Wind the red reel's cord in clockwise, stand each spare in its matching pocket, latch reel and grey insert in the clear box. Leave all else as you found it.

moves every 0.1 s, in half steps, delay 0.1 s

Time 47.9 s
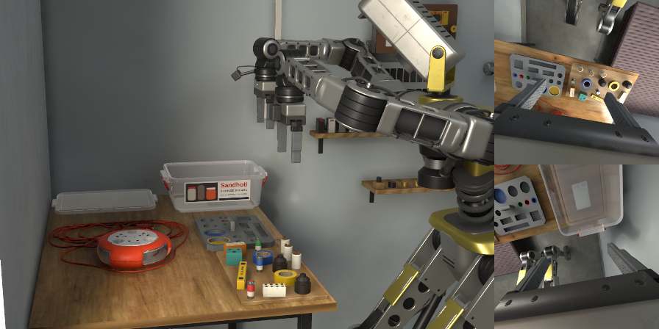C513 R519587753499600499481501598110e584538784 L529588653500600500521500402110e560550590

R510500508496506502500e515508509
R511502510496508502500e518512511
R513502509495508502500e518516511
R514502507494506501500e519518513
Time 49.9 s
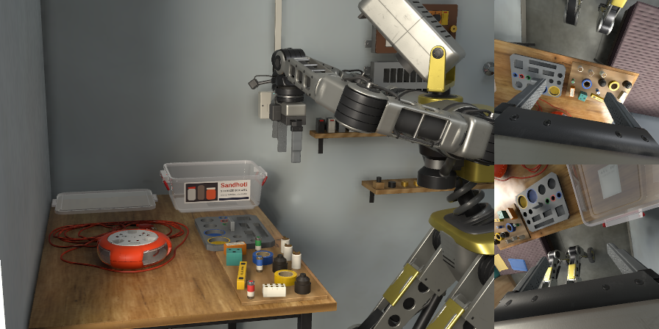C513 R528593741492596472488527595110e589565792 L529588653500600500521500402110e560550590

R502490455501490506500e470514492
R504488456502490505500e469504490 Le501498502
R505488458502488505500e469498490
R504484461505488506500e471492489 Le500498500
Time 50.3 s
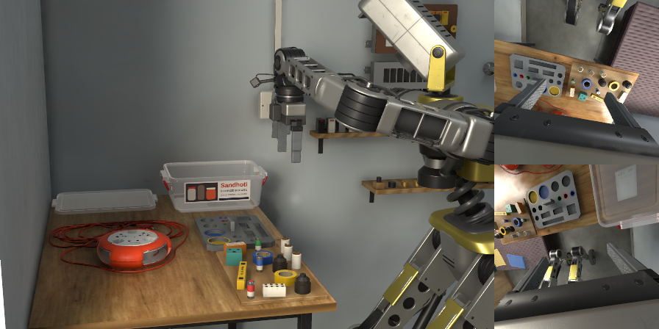C513 R529591731491595471480527594110e583568791 L529588653500600500521500402110e559550590

R504486465505490506500e471488489 Le501498502
R506484469506492508500e475486489 Le501502502
R506484471508492507500e477484488
R506484475510492508500e480478489
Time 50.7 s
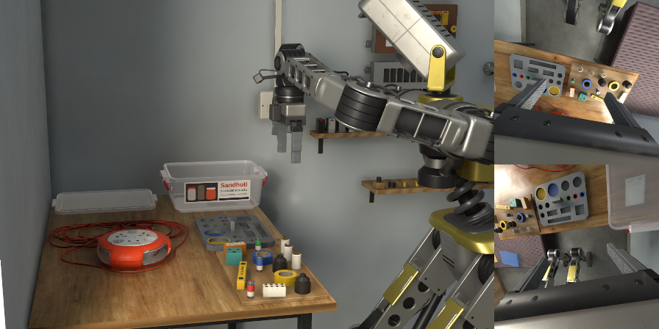C513 R530588723488596474471522593110e577566788 L529589653500600500521500402110e560549590

R506484480510494508500e482478490
R506486484508494507500e487478491
R505488487508496507500e490480492
R504488489510496507500e490478492
